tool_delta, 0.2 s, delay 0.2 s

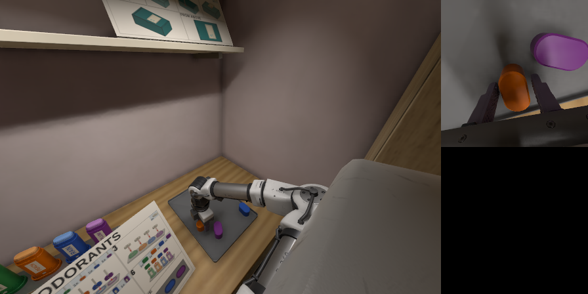R -77 629 393, 0 100 0, 59 0 -80, 50. Base. Head -42 31. Camera 654, 0 51 86, 100 0 0

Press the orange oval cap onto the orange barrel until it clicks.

R500500500500500500475 B500500500
